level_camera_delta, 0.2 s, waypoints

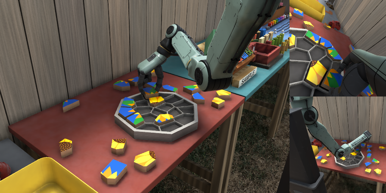R 20 540 1080, 0 100 0, -95 0 -33, 30, tips 19 22 149, 20 87 150, 8 54 76, -13 51 68. Base. Camera 606, 0 47 88, 100 0 0

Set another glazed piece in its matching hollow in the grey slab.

R500506500500500500485t501519497i502482496m500500500r500500500
